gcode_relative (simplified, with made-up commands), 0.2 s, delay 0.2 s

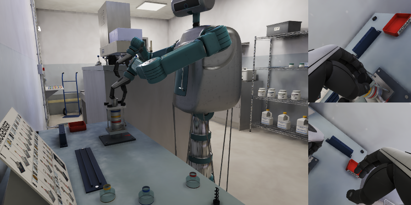R 417 -232 343, 0 0 -100, 100 8 0, 38, tips 14 20 124, 24 73 125, 7 73 125. L 455 -76 207, 0 0 -100, -100 -6 0, 17, tips 14 -30 123, 23 -63 124, 6 -62 124. Base. Camera 491 1068 393, -20 -96 -18, -98 21 -3

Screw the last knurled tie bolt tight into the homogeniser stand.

T2 G91 G1 X-0.1 Y0.9 Z0.0 A0.0 B-0.1 C-24.0 S1.4
